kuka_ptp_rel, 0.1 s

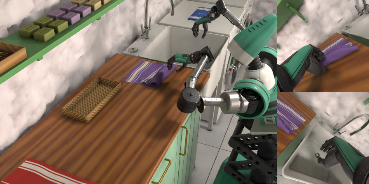R joints 118 64 -51 111 -99 105 -138, 520 -271 155, 0 0 -100, 100 -1 0, 28, tips 15 25 124, 21 68 125, 4 69 125, -12 68 122, -28 71 109. L joints 118 40 -72 129 45 -98 79, 548 57 83, 43 0 -90, -90 -1 -43, 28, tips 15 -25 124, 21 -68 126, 4 -68 125, -13 -69 122, -28 -71 109. Torso joints 83. Base. Camera -60 1729 1070, 37 -75 -54, -89 -45 0

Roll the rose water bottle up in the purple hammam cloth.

R: GRIP(28.3)
L: GRIP(28.3)
L: SET_thumb({thumb_x 5.0, thumb_y -1.9, thumb_z 0.0})
L: SET_index({index_x 0.0, index_y -4.9, index_z 0.0})
L: SET_middle({middle_x 0.0, middle_y -0.9, middle_z 0.0})
